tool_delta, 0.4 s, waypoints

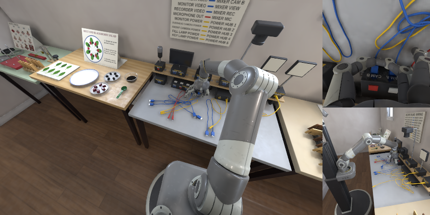R 311 679 658, 7 100 2, -94 6 32, 0, tips 0 -12 159, 30 102 173, 0 7 162, -30 103 172. Base. Head 16 52. Camera 701, 0 79 62, 100 0 0

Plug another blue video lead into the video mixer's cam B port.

R488499502502498500500t500504497i500513492m500491495r500512492 B500500500 E500500
